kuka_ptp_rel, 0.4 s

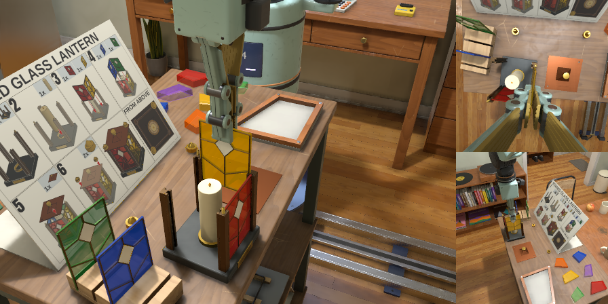R joints -18 40 87 0 54 111, 842 263 1081, -1 0 -100, -100 6 1, 3. Torso joints 164. Camera 1380 516 1472, -73 -34 -60, -41 91 -1

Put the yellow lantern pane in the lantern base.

PTP_REL {A1 0.02, A2 3.13, A3 2.19, A4 -0.01, A5 -5.35, A6 -0.01}
GRIP(0.0)
